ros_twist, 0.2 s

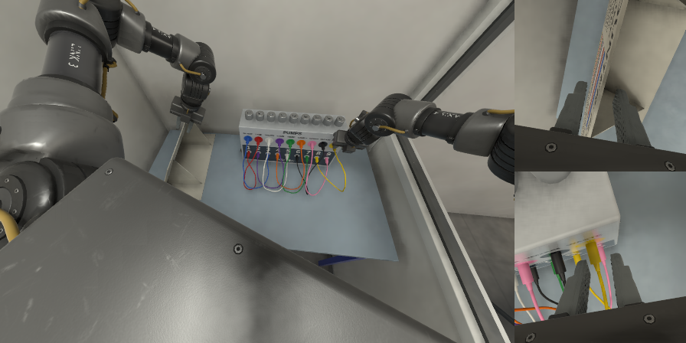R 681 -54 1054, 42 14 -90, 29 -96 -1, 25. L 430 542 1106, -22 45 -87, 38 -78 -50, 30. Base. Head 28 58. Camera 111 31 1608, 46 25 -85, 47 -88 0

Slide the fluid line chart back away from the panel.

right_twist: {linear: {x: -0.024, y: -0.078, z: 0.103}, angular: {x: -0.14, y: 0.71, z: -0.87}}
right_gripper: {position: 0.065}
left_twist: {linear: {x: -0.016, y: 0.045, z: -0.076}, angular: {x: 0.00, y: 0.00, z: 0.00}}
left_gripper: {position: 0.030}
cmd_vel: {linear: {x: 0.000, y: 0.000}, angular: {z: 0.00}}
head: {pan: 0.00, tilt: 0.00}
